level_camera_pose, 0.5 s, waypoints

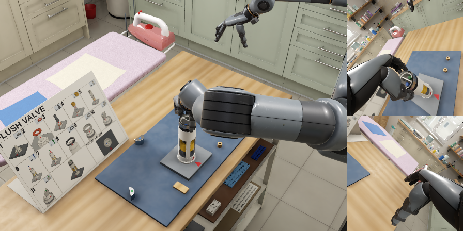R 232 847 1365, 0 100 0, -89 0 45, 96, tips 17 -13 122, 29 106 123, 6 107 125, -18 107 121. L 46 881 933, 1 100 -1, 26 -1 -97, 58, tips 16 -9 123, 27 -84 124, 6 -84 125, -14 -43 56. Base. Camera 1940, 0 68 74, 100 0 0
R558712591500600500411500545096t500500500i500500500m500500500r500500500 L511720483501600499526499403058t500500500i500500500m500500500r500500500 B500500500

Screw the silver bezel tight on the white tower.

L511720483501600500595499470064t501503500i500497500m500497500r500502507
